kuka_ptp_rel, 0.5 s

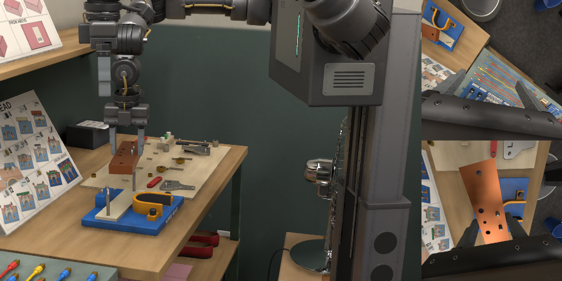R joints 92 15 -110 95 -70 0 91, 516 -122 166, 0 0 -100, -98 20 0, 58. L joints 129 25 -128 88 -72 35 147, 573 272 421, 0 0 -100, 0 100 0, 110. Torso joints 864. Base. Camera 580 1498 665, -17 -95 -28, -99 16 3

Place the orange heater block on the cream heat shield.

R: PTP_REL {A1 -3.55, A2 -3.38, A3 0.06, A4 -7.47, A5 0.57, A6 -0.83, A7 6.25}
R: GRIP(47.8)
L: PTP_REL {A1 0.03, A2 0.08, A3 0.06, A4 0.19, A5 0.01, A6 -0.09, A7 0.13}
